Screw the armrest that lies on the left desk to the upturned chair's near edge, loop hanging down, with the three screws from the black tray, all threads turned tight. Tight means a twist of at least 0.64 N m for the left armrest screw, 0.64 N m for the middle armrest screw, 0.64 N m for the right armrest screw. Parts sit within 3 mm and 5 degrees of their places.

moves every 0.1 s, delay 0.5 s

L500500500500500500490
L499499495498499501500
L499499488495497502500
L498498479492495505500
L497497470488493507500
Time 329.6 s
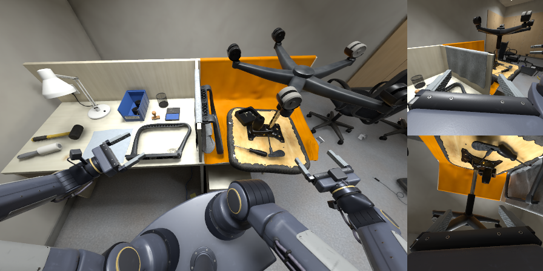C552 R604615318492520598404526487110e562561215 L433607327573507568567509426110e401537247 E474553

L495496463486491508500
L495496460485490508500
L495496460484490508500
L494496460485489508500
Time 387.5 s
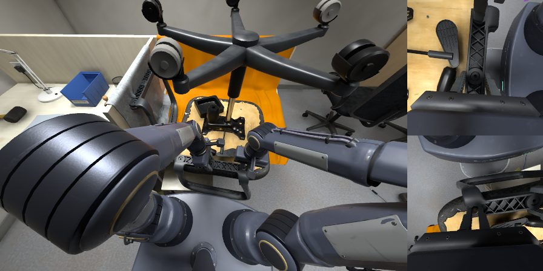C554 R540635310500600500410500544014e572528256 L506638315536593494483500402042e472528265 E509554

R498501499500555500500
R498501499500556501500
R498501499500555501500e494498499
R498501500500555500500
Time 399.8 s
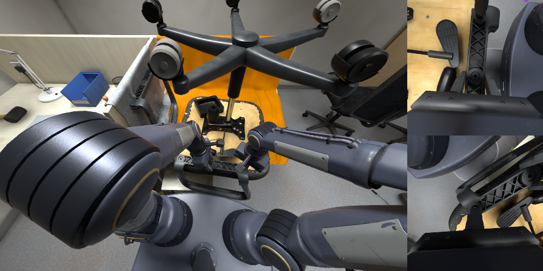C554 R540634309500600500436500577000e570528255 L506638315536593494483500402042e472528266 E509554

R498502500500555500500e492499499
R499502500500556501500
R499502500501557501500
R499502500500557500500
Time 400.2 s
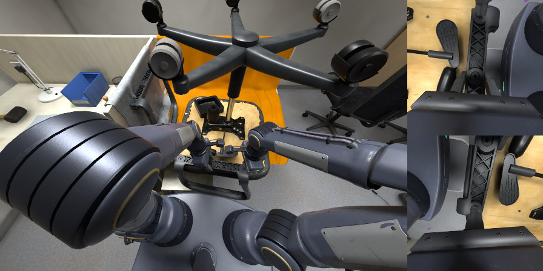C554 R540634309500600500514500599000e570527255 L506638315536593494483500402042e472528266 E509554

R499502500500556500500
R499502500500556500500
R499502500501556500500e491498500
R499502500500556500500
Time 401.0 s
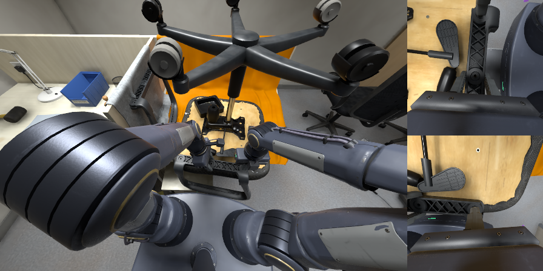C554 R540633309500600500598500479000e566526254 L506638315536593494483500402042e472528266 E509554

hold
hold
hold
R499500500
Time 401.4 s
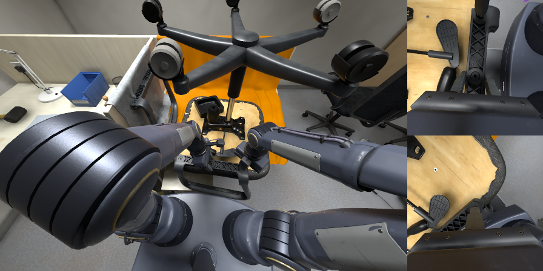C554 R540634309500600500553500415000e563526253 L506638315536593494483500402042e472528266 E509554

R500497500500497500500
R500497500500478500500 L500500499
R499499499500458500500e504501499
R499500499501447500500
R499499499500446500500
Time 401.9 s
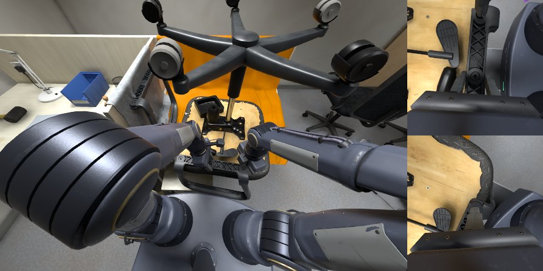C554 R540634309500600500535500406000e563526253 L506638315536593494483500402042e472528266 E509554

R500499500500446500500
R500500500500446500500
R500500499500445500500
R500500499500445500500
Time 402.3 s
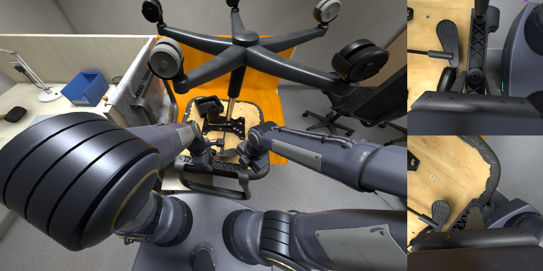C554 R540633309500600500571500429000e565526252 L506638315536593494483500401042e472528265 E509554

R500499500500445500500
R499499500500444500500
R499500499501446500500
R500500499501447500500
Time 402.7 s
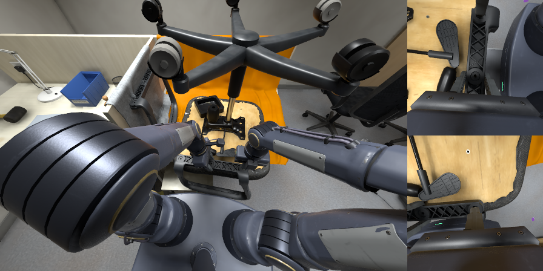C554 R540633309500600500600500503000e568527253 L506638315536593494483500401042e472528265 E509554

R500499499500447499500e499499501
R500499500500445499500
R499500500500445500500
R500500499500446500500
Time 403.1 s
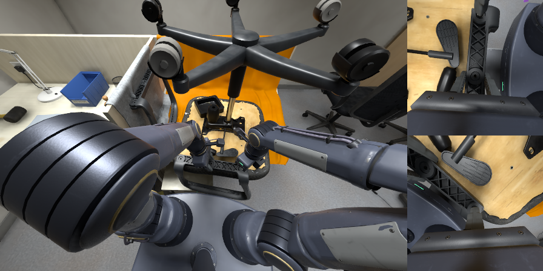C554 R540633309500600500564500577000e569527254 L506638315536593494483500401042e472528265 E509554

R500499499500446500500
R500500499500446500500
R499500499500445500500
R499499499501447500500
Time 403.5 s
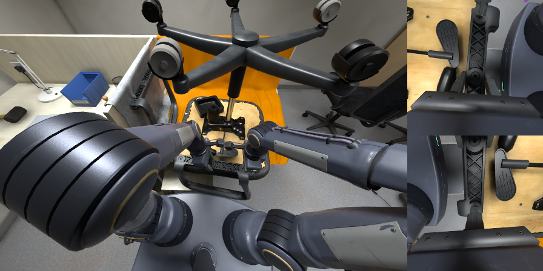C554 R540633309500600500488500599000e570527254 L506638315536593494483500401042e472528265 E509554

R500499500501446500500
R500500499500449500500
R499503499500468500500
R500504499500492500500
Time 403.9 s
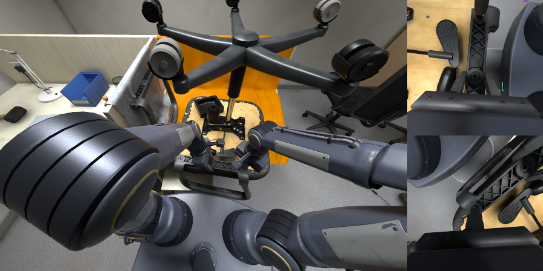C554 R540633309500600500419500559000e571528255 L506638315536593494483500401042e472528265 E509554

R500503500500521500500
R500503500500544500500e493499501
R500502499500553500500
R500502499500555500500
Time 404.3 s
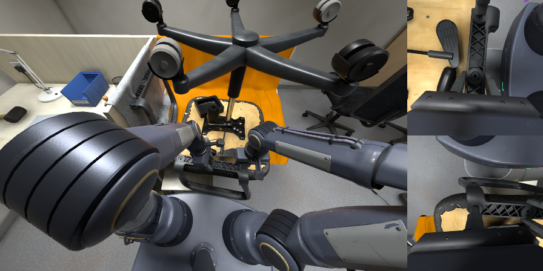C554 R540633309500600500401500488000e572528255 L506638315536593494483500401042e472528265 E509554

R500503499500556500500
R499503499500556500500
R499502499500556500500
R499502499500556500500
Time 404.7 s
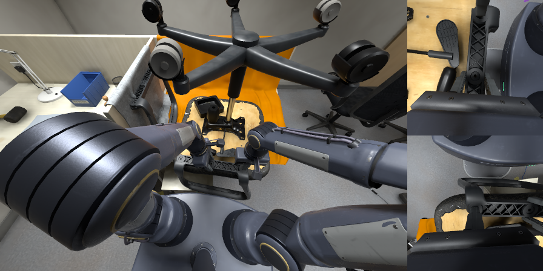C554 R540634309500600500403500526000e571528255 L506638315536593494483500401042e472528266 E509554

R499503499500556501500
R499503499500557501500e492498500
R499502499500557501500
R498502499500556500500
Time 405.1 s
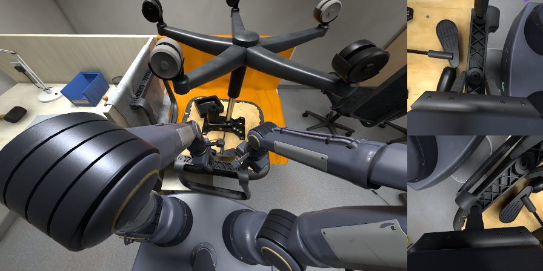C554 R540634310500600501453500588000e570527255 L506638315536593494483500401042e472528265 E509554

R498503499500555500500
R498503499500555501500
R498503499500555501500
R498503500500556501500
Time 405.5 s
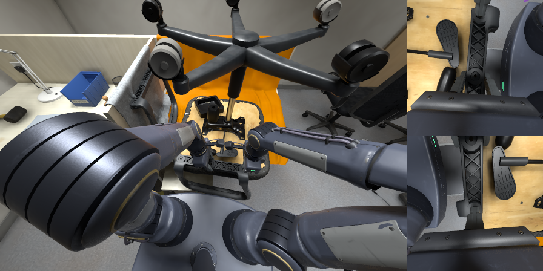C554 R540634310500600501533499594000e568527254 L506638315536593494483500401042e472528266 E509554

R498502500500556501500e489498499
R498502500500556501500
R498503500501556500500
R498503500501556500500
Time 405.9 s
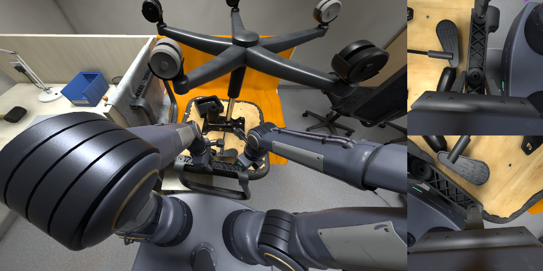C554 R540634309500600500592499540000e566527254 L506638315536593494483500402042e472528266 E509554

R499503500501555501500
R499503500501551501500
R499503500500532501500
R499502500500512501500
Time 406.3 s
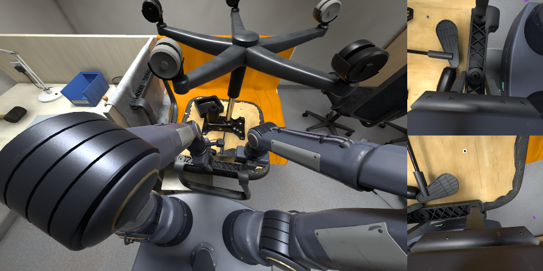C554 R540634309500600500591500459000e563526253 L506638315536593494483500401042e472528266 E509554

hold
hold
R499500500
R499498500501497500500
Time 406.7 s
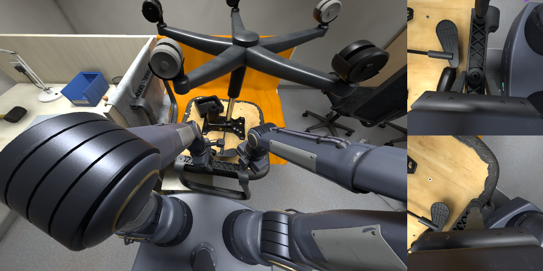C554 R540634309500600500539500408000e560526252 L506638315536593494483500401042e472528266 E509554

R499498500501478500500
R499499500500457500500e505501501
R500499500500448500500
R500499499500447500500
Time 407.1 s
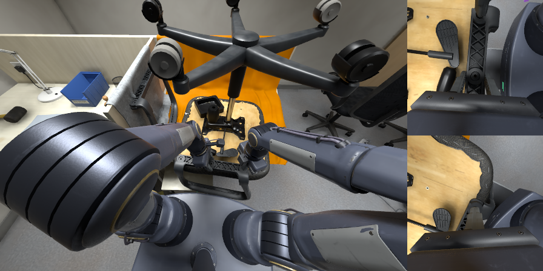C554 R540634309500600500535500406000e560526252 L506638315536593494483500401042e472528265 E509554

R500499499500445500500
R499500499500445499500
R499500500500446499500
R500499499500445500500
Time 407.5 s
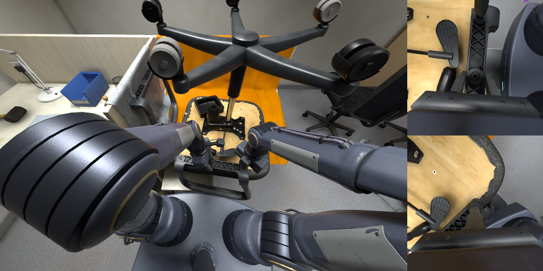C554 R540633309500600500577500437000e563526252 L506638315536593494483500401042e472528265 E509554

R500499499500446500500
R499500499500446500500
R499500500500445500500
R500500500500445500500e501499500
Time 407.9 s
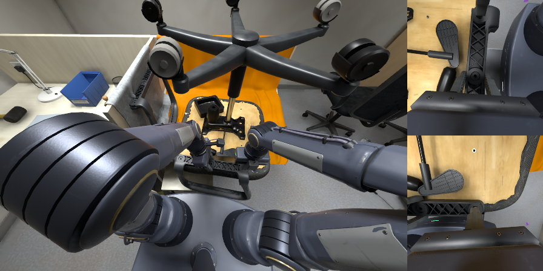C554 R540633309500600500599500514000e566527253 L506638315536593494483500401042e472528265 E509554

R500499500501446500500
R499499499501446500500
R499500499500445500500
R500500499500445499500
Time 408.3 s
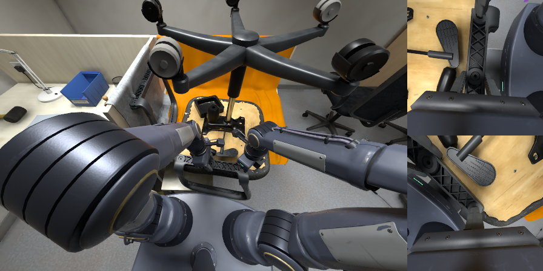C554 R540633309500600500557500582000e568527254 L506638315536593494483500401042e472528265 E509554

R500500500500446499500
R499499499500446500500
R499499499500446500500
R500500499500446500500
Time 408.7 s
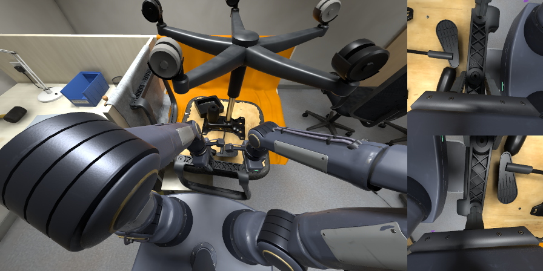C554 R540633309500600500478500598000e569527254 L506638315536593494483500401042e472528265 E509554

R500500500500445500500
R500500500500450500500
R499502499500468500500
R499504499500493500500e495498502
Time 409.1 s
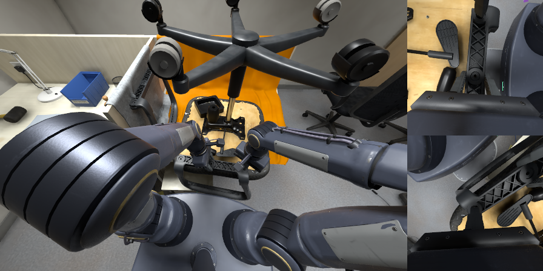C554 R540633309500600500414500551000e571528255 L506638315536593494483500401042e472528265 E509554

R500503499500521500500
R500503500500543500500
R500503499500554500500
R499503499500555500500
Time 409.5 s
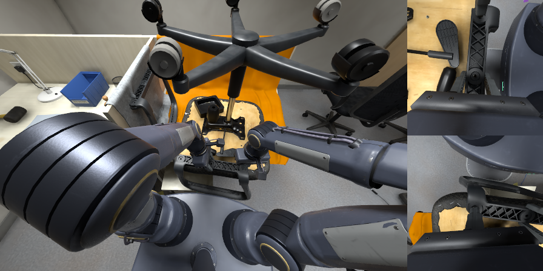C554 R540633309500600500401500485000e571528255 L506638315536593494483500401042e472528265 E509554

R499503499500555500500
R499503499500556500500
R499503499500556500500
R499503499500557500500e492499499
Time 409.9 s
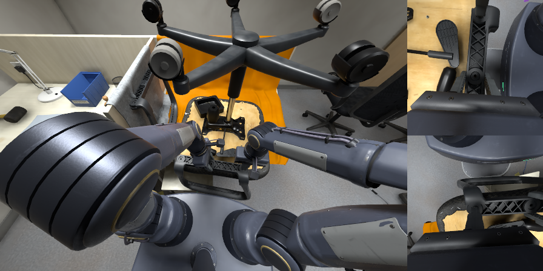C554 R540634310500600500407500536000e570528255 L506638315536593494483500401042e472528266 E509554

R499503499500557500500
R499503499500556501500
R499503499500556501500
R499503499500556500500
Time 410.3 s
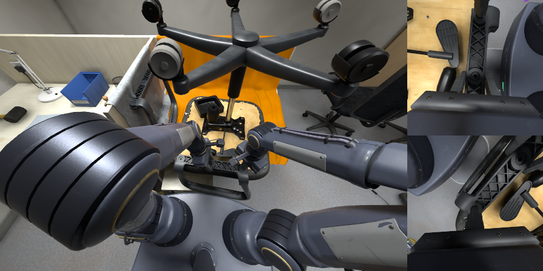C554 R540634310500600500462500593000e569527255 L506638315536593494483500401042e472528266 E509554

R499503499500556500500e490497501
R499503499500556501500
R498503499500556501500
R498503499500555501500
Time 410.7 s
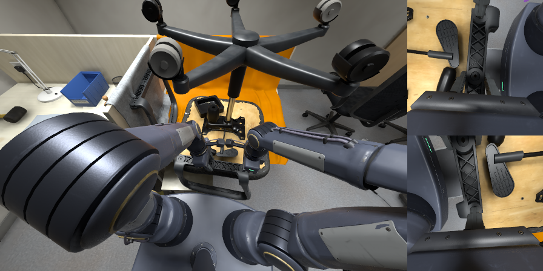C554 R540634310500600500543500590000e567527254 L506638315536593494483500401042e472528265 E509554

R498503500500556500500
R498503500500556500500e486498499
R498503500501556501500
R498503500501555501500
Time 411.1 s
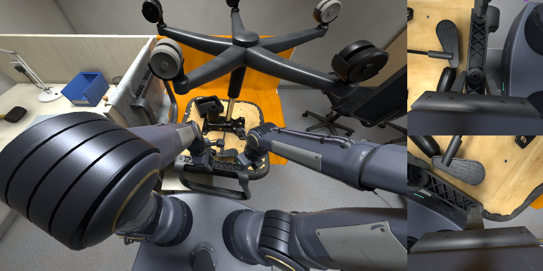C554 R540634309500600500595500530000e565526254 L506638315536593494483500402042e472528266 E509554

R498503500500557501500e481498498
R498503500500553501500
R498503500501532500500
R499503500501512500500
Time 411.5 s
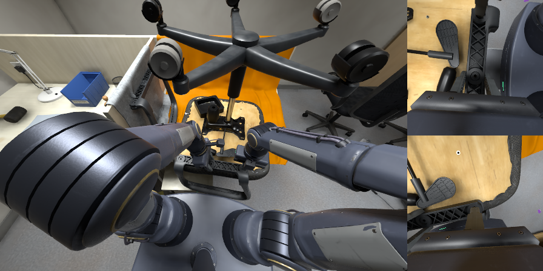C554 R540634309501600500587500451000e561526253 L506638315536593494483500402042e472528266 E509554

hold
hold
R499500500
R499498500500497501500
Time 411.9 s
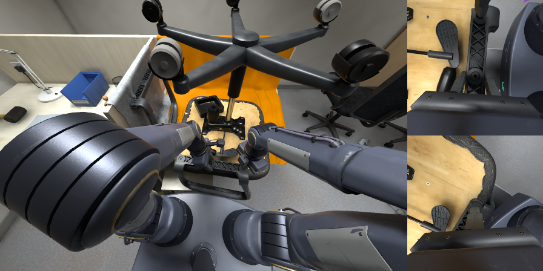C554 R540634309500600500536500407000e555525251 L506638315536593494483500402042e472528266 E509554

R499498500500478500500
R499499500501457500500
R499499500501448500500
R500499499500446500500
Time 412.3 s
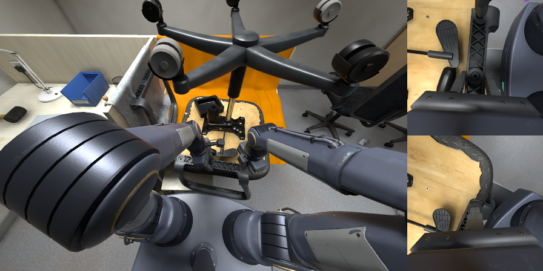C554 R540634309500600500534500406000e555525251 L506638315536593494483500401042e472528265 E509554

R500500499500446500500
R500500500500446500500
R500500500500445499500e503500502
R499499499500446500500
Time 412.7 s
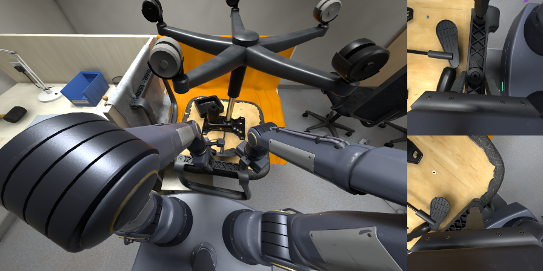C554 R540633309500600501578500437000e561526252 L506638315536593494483500401042e472528265 E509554

R499499499500445500500
R500500499500446500500
R499500499500446499500
R499500499500446499500
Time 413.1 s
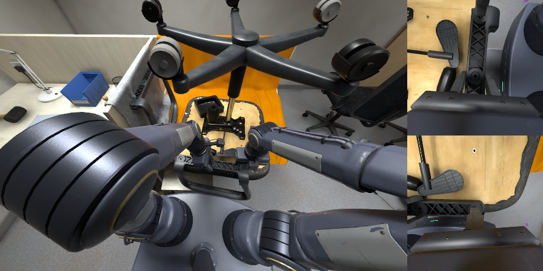C554 R540633309500600500599500513000e564526253 L506638315536593494483500401042e472528265 E509554

R500500500500446500500
R500499500500445500500
R500499500500445500500
R499500499500446500500
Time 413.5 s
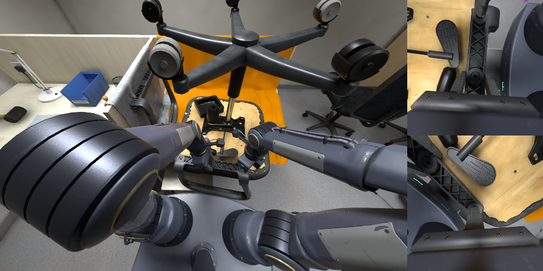C554 R540633309500600500557500582000e567527254 L506638315536593494483500401042e472528265 E509554

R499500499500446500500e500500500
R500499500501446500500
R500499500501446500500
R500500499500445500500
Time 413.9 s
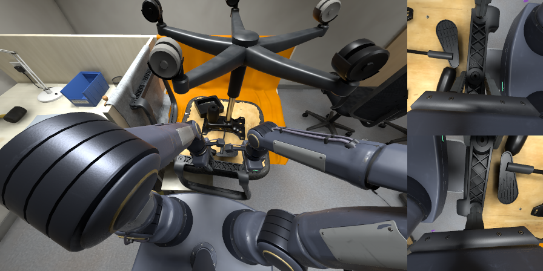C554 R540633309500600500478500598000e569527255 L506638315536593494483500401042e472528265 E509554

R499500499500445500500
R499500500500449500500
R500502499500468500500
R500503499500492500500
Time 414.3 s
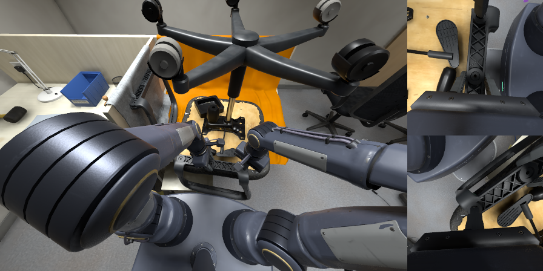C554 R540633309500600501414500551000e570527254 L506638315536593494483500401042e472528265 E509554

R499502499500521500500
R499502499500544500500
R499502499500554500500e493498500
R499502499500557500500
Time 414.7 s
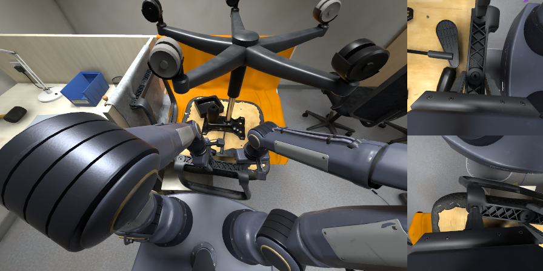C554 R540634309500600500401500485000e571528255 L506638315536593494483500401042e472528265 E509554

R499502499500556500500
R499502499500556500500
R499502499500556501500
R499502499500556501500
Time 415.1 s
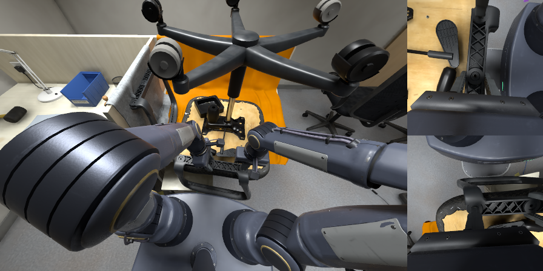C554 R540634310500600500407500535000e570527255 L506638315536593494483500401042e472528265 E509554

R499502499500557500500
R499502499500556500500e490498500
R498502499500556501500
R498502499500556501500
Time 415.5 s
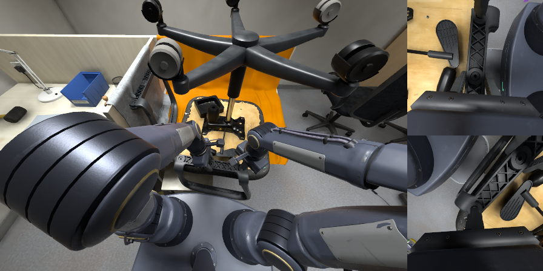C554 R540634310500600501462499592000e568527255 L506638315536593494483500402042e472528266 E509554

R498502500500557501500
R498502500500555500500
R498502500500556500500
R499503500500556501500e488499498
